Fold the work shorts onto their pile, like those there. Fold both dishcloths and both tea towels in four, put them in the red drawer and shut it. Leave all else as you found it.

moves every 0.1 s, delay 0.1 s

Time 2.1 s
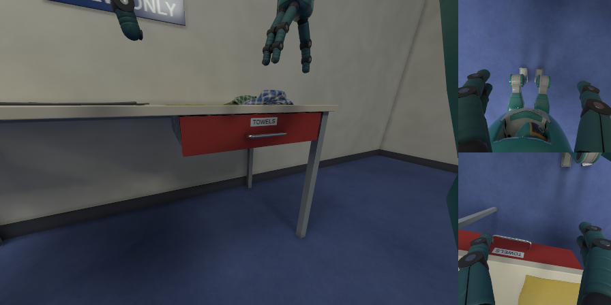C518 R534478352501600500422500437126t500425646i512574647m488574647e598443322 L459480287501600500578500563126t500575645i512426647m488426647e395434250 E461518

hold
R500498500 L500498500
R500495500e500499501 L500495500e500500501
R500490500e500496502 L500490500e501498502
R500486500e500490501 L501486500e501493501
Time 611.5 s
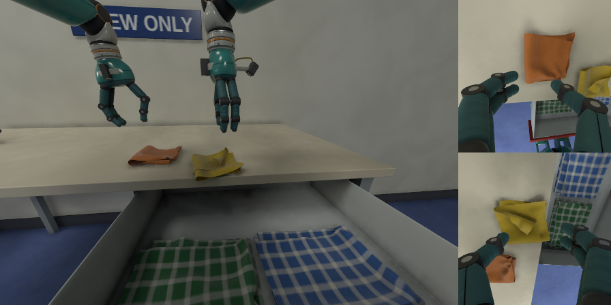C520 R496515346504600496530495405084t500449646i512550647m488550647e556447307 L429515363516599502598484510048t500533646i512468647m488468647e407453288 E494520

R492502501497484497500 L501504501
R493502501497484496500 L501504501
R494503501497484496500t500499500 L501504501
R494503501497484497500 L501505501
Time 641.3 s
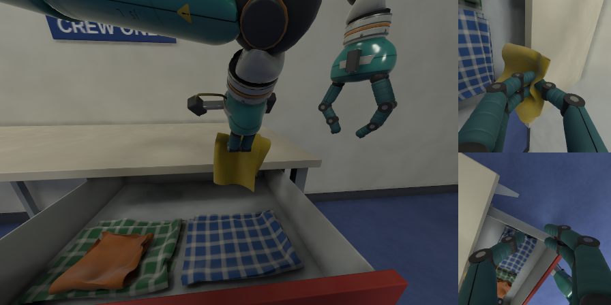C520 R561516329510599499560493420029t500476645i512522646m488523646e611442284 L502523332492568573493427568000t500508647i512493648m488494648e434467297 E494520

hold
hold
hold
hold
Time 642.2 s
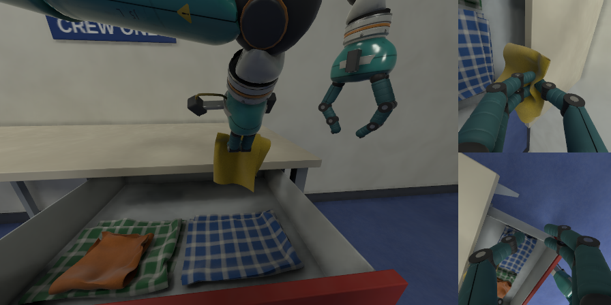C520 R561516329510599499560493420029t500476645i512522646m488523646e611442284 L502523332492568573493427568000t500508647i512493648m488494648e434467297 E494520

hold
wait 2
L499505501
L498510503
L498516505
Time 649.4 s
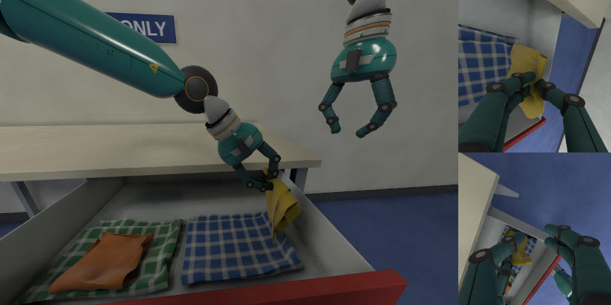C520 R561516329510599499560493420029t500476645i512522646m488523646e611442284 L522544325562578511576437514000t500508647i512493648m488494648e421467295 E494520

hold
L501500499
hold
hold
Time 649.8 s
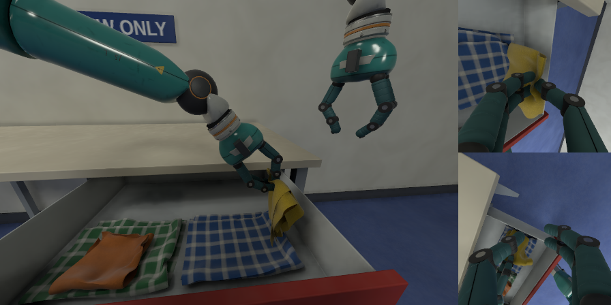C520 R561516329510599499560493420029t500476645i512522646m488523646e611442284 L523544325564576506576435508000t500508647i512493648m488494648e421471294 E494520

hold
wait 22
L498505500
L496511499
L492515497501500499500
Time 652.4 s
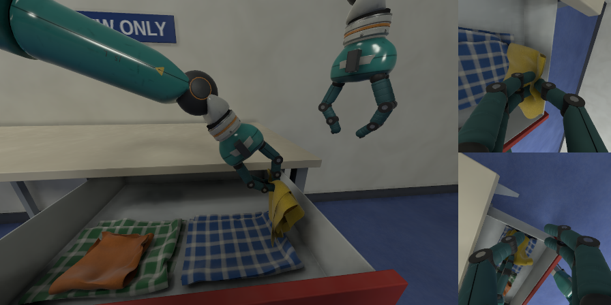C520 R561516329510599499560493420029t500476645i512522646m488523646e611442284 L522545325564576506576435508000t500508647i512493648m488494648e421472294 E494520

L489515497501500498500
L485511496
L481506496e485500495
L478505497e483499494
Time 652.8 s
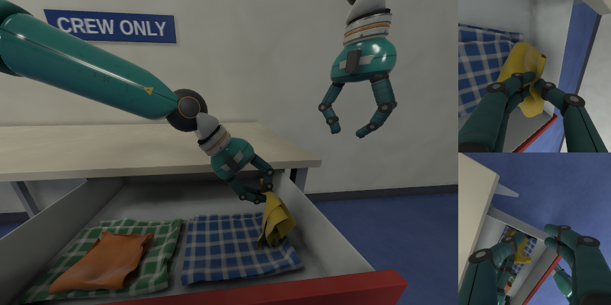C520 R561516329510599499560493420029t500476645i512522646m488523646e611442284 L518550324566575507575434508000t500508647i512493648m488494648e416475293 E494520

L478505497e482502493
L478505497e483502493
L479505498499501501500e484501493
L479506498e485503493
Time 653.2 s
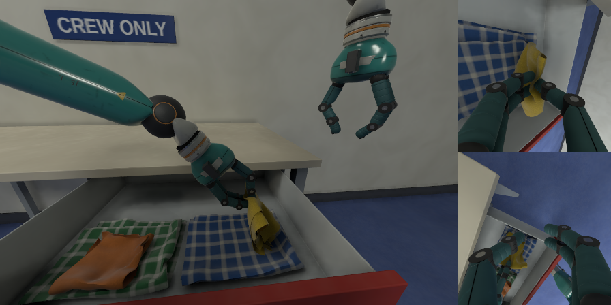C520 R561516329510599499560493420029t500476645i512522646m488523646e611442284 L507553322566575507575434508000t500508647i512493648m488494648e407476289 E494520

L479507498500500502500e485503493
L480507498500500503500e488501494
L481509498499500504500e491499495
L482511499499500504500e494499496
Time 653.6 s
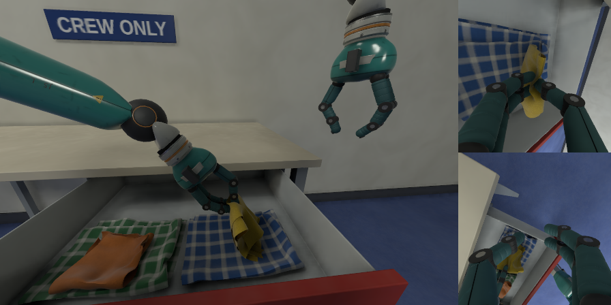C520 R561516329510599499560493420029t500476645i512522646m488523646e611442284 L497556321563578506577437508000t500508647i512493648m488494648e402476286 E494520

L484512498500500504500e495500497
L487510499500500504500e496500498
L491507499e498500499
L496503500500500501500e499499500
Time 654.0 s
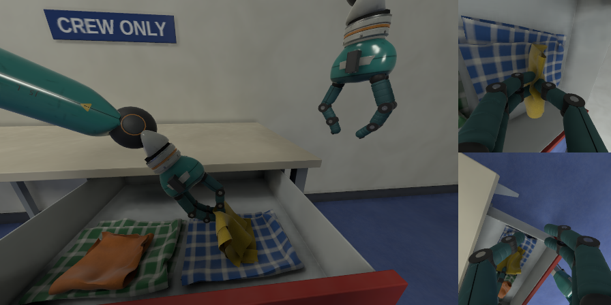C520 R561516329510599498560492420029t500476645i512522646m488523646e611442284 L491561320559581506580441508000t500508647i512493648m488494648e400476285 E494520

hold
hold
hold
hold
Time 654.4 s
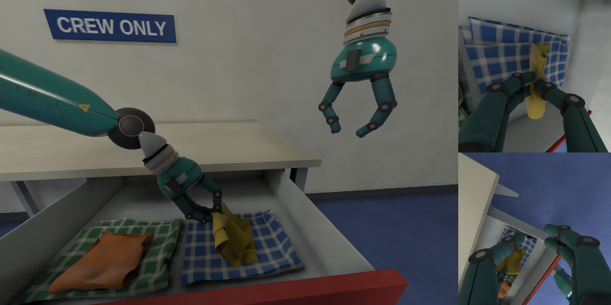C520 R561515329510599499560493420029t500476645i512522646m488523646e611442284 L490561321558581506581442508000t500508647i512493648m488494648e400476286 E494520

L501498500500500498500
L503497500500500495500
L505496500501500492500
L507497501501500491500
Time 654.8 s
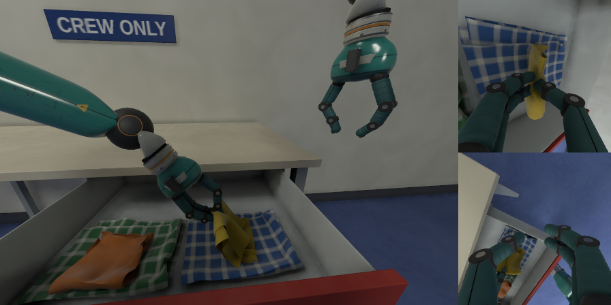C520 R561515329510599499560493420029t500476645i512522646m488523646e611442284 L491560321561579506579439508000t500508647i512493648m488494648e399477285 E494520

L510498501501500490500
L512500501501500490500
L511501501501500492500
L508501501501500495500
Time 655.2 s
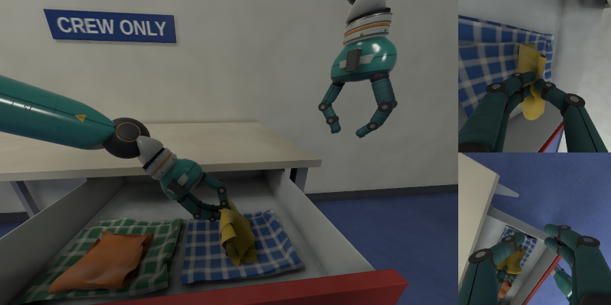C520 R561515329510599499560493420029t500476645i512522646m488523646e611442284 L496559321572569507568427507000t500508647i512493648m488494648e397487281 E494520

L504501500500500497500
hold
L500500500
hold
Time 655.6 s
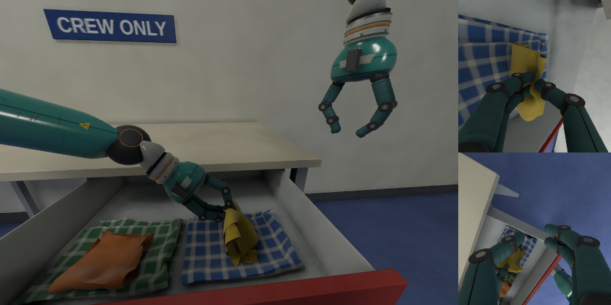C520 R561515329510599499560493420029t500476645i512522646m488523646e611442284 L498560321575566508566425507000t500508647i512493648m488494648e397489281 E494520

hold
L498500500500500503500
L494501499500500506500
L491502500499500508500
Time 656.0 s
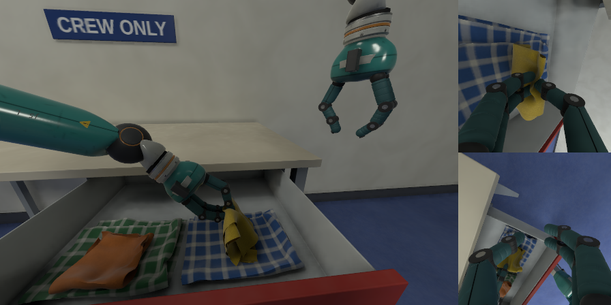C520 R561515329510599499560493420029t500476645i512522646m488523646e611442284 L496560321572569508569428507000t500508647i512493648m488494648e397486282 E494520

L489503500498500511500
L489504500499500512500
L490506500499500512500
L491509500499500513500
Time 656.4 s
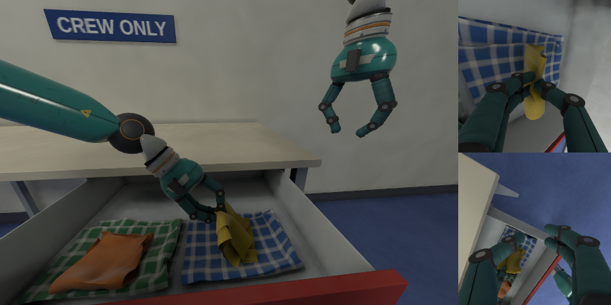C520 R561515329510599499560493420029t500476645i512522646m488523646e611442284 L492562321561579506579439508000t500507646i512493648m488494648e399479285 E494520

L491511501499500513500
L493512501499500512500e518488510
L495512501499500512500
L497513501499500512500
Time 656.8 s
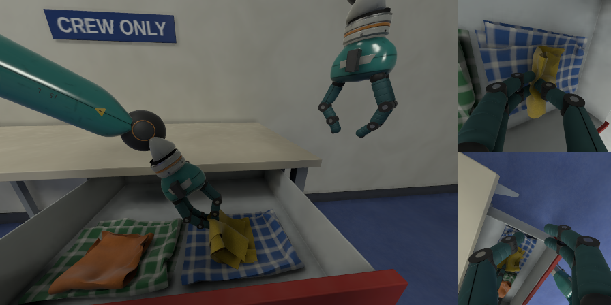C520 R561516329510599499560493420029t500476645i512522646m488523646e611442284 L488567321545589505589455509000t500507646i512493648m488494648e406474289 E494520

L498513501499499512500
L499509501499500509500
L500506500499500506500
L500504500
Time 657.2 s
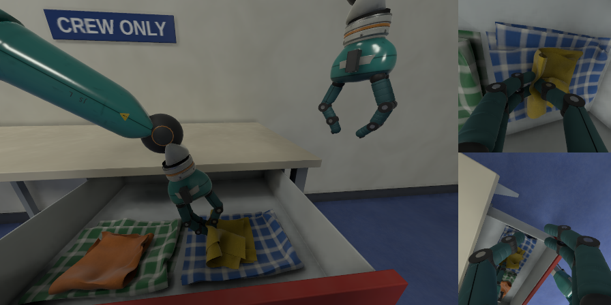C520 R561516329510599498560492420029t500476645i512522646m488523646e611442284 L487572321531595503595469510000t500507646i512493648m488494648e414472292 E494520

L500501500500500501500
hold
hold
hold
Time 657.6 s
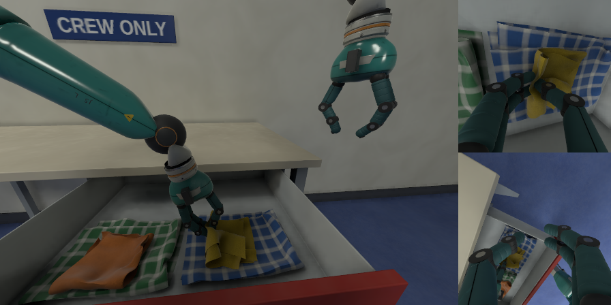C520 R561516329510599499560493420029t500476645i512522646m488523646e611442284 L487573321529596503595471510000t500507646i512493648m488494648e416472293 E494520

hold
hold
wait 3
L501501500500500502500t500487494i500511495m500510496
L501502500500500505500t500495496i500504496m500503497
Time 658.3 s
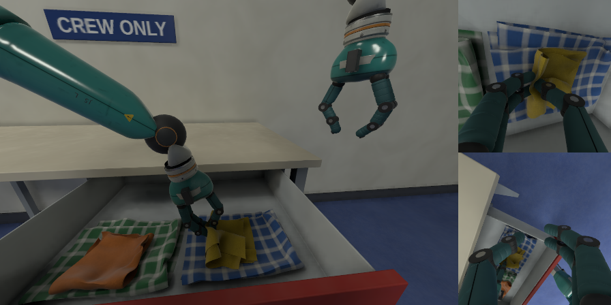C520 R561516329510599499560493420029t500476645i512522646m488523646e611442284 L487573321529596503595471510000t500507646i512493648m488494648e417472293 E494520

L501502500500500506500t500509499i500491499m500490499
L501502500499500506500t500518499i500483499m500482499
L501501501499500506500t500520500i500481500m500481500
L501500500500500506500t500512500i500488500m500488500
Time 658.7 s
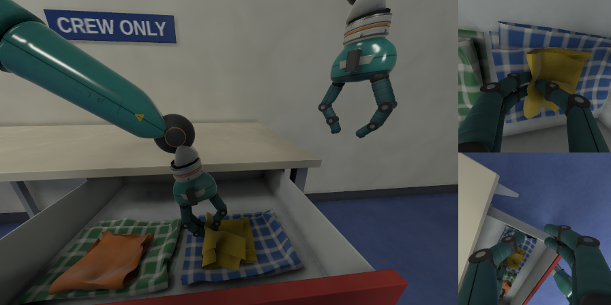C520 R561516329510599499560493420029t500476645i512522646m488523646e611442284 L487574321520598502597479510020t500519645i512482647m488482647e422471295 E494520

L500500500500500506500
L499500500499500505500
L498500500499500505500
L498500500500500506500
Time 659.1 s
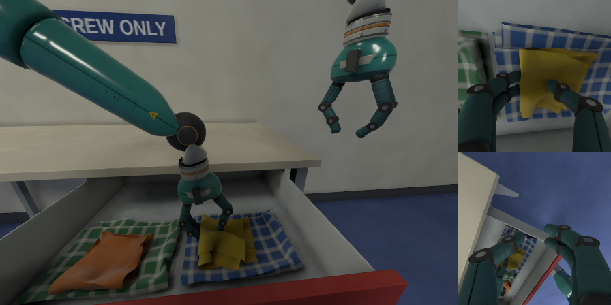C520 R561516329510599499560493420029t500476645i512522646m488523646e611442284 L487574321512599501599488510036t500527645i512474647m488474647e426470296 E494520

L499500500
hold
hold
hold
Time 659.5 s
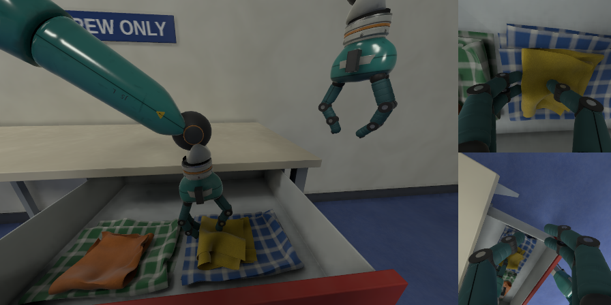C520 R561516329510599499560493420029t500476645i512522646m488523646e611442284 L486574321508600501599492510036t500527645i512474647m488474647e428470296 E494520

L498494499499500501500
L496488499499500502500
L497482500500500502500
L499478500
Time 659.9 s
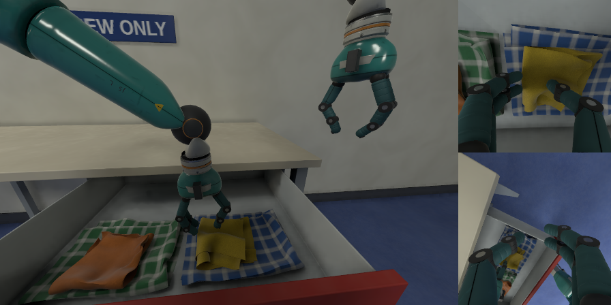C520 R561516329510599499560493420029t500476645i512522646m488523646e611442284 L485570321506600501599494510036t500527645i512474647m488474647e427468296 E494520

L501475498500500501500
L502475497
L504475497e499480498
L506476496
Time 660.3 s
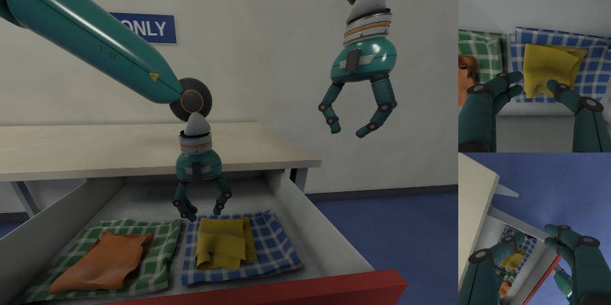C520 R561516329510599499560493420029t500476645i512522646m488523646e611442284 L485559320505600501599495510036t500527645i512474647m488474647e425460295 E494520

L506481497
L505488498
L502494498
L501498499
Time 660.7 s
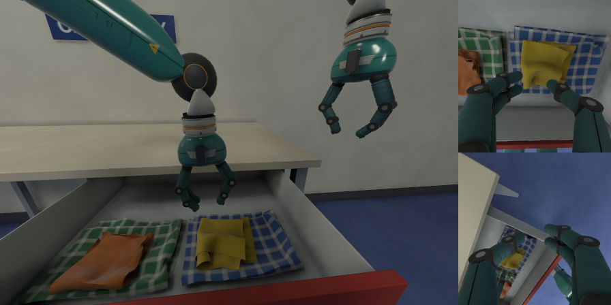C520 R561516329510599499560493420029t500476645i512522646m488523646e611442284 L488552319505600501599495510036t500527645i512474647m488474647e426454295 E494520

hold
hold
L499502496500500502500t500504500i500496500m500496500
L498503492499500505500t500513500i500487500m500487500
L497505488499500508500t500520500i500480500m500480500
